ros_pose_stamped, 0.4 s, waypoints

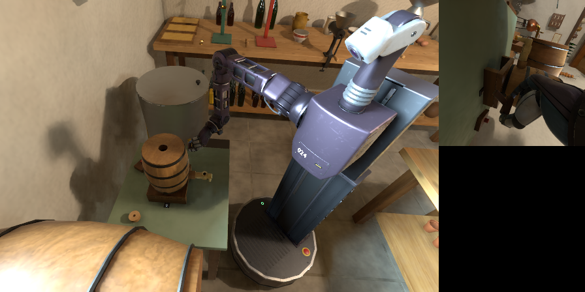R 301 -443 102, 77 -43 -48, 53 85 8, 23, tips 13 15 104, 13 63 105, 5 37 56, -8 35 50, -18 34 45. Base. Camera 606 152 841, -42 -52 -74, -81 58 5
pose: {position: {x: 0.3011, y: -0.4435, z: 0.1018}, orientation: {x: 0.255, y: 0.821, z: -0.108, w: 0.499}}
gripper: {position: 0.0227}
thumb: {thumb_x: 0.0125, thumb_y: 0.0148, thumb_z: 0.1041}
index: {index_x: 0.0125, index_y: 0.0634, index_z: 0.1053}
middle: {middle_x: 0.0055, middle_y: 0.0367, middle_z: 0.0562}
ring: {ring_x: -0.0083, ring_y: 0.0352, ring_z: 0.0496}
little: {little_x: -0.0181, little_y: 0.0341, little_z: 0.0450}
base: {forward: 0.0000, left: 0.0000, turn_left: 0.000}

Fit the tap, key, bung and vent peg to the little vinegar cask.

pose: {position: {x: 0.3208, y: -0.3017, z: 0.1667}, orientation: {x: 0.216, y: 0.671, z: -0.205, w: 0.680}}
gripper: {position: 0.0083}
thumb: {thumb_x: 0.0125, thumb_y: 0.0214, thumb_z: 0.1032}
index: {index_x: 0.0135, index_y: 0.0572, index_z: 0.1046}
middle: {middle_x: 0.0054, middle_y: 0.0367, middle_z: 0.0568}
ring: {ring_x: -0.0084, ring_y: 0.0355, ring_z: 0.0492}
little: {little_x: -0.0179, little_y: 0.0342, little_z: 0.0450}
